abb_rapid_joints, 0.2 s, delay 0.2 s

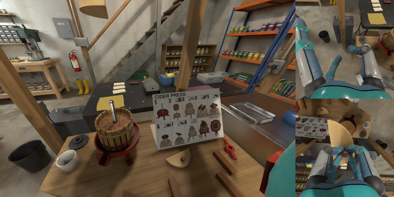R joints 126 42 -107 79 132 -84 24, 480 -126 1321, 0 -3 -100, 90 44 -2, 13, tips 0 -13 123, 13 0 123, 0 13 123, -13 0 123. L joints 14 15 27 124 41 -93 113, 478 370 1130, 76 -28 -59, 14 -81 57, 27, tips 0 20 123, 96 0 109, 0 -21 123, -96 0 109. Torso joints 611. Base. Head -36 30. Camera 149 -53 1231, 70 -51 -50, -59 -81 0
T_ROB_R: MoveAbsJ [126.3,42.5,-107.2,78.9,131.7,-84.4,24.2], vmax, fine, tool0;
T_ROB_R: g_MoveTo 12.8;
T_ROB_R: Set_thumb [0.0,-13.0,123.0];
T_ROB_R: Set_index [12.9,0.0,123.2];
T_ROB_R: Set_middle [0.0,13.2,123.1];
T_ROB_R: Set_ring [-13.3,0.0,123.2];
T_ROB_L: MoveAbsJ [13.8,14.7,26.6,123.9,40.7,-93.4,113.2], vmax, fine, tool0;
T_ROB_L: g_MoveTo 27.2;
T_ROB_L: Set_thumb [0.0,20.0,123.0];
T_ROB_L: Set_index [96.0,0.0,108.7];
T_ROB_L: Set_middle [0.0,-20.6,123.5];
T_ROB_L: Set_ring [-96.0,0.0,108.7];
Set_torso [611.4];
Set_base [0.0,0.0,0.0];
Set_head [-36.0,30.0];

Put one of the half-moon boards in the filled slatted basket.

T_ROB_R: MoveAbsJ [126.2,40.4,-110.1,73.7,134.0,-84.8,37.6], vmax, fine, tool0;
T_ROB_R: g_MoveTo 0.2;
T_ROB_R: Set_thumb [0.0,-3.4,118.3];
T_ROB_R: Set_index [-0.1,-1.0,116.2];
T_ROB_R: Set_middle [0.0,-1.0,115.9];
T_ROB_R: Set_ring [0.7,-1.0,115.4];
T_ROB_L: MoveAbsJ [13.8,14.7,26.6,123.9,40.6,-93.3,113.1], vmax, fine, tool0;
T_ROB_L: Set_thumb [0.0,19.4,123.2];
T_ROB_L: Set_index [95.6,0.0,108.6];
T_ROB_L: Set_middle [0.0,-20.8,123.1];
T_ROB_L: Set_ring [-95.6,0.0,108.6];
Set_head [-35.9,30.0];
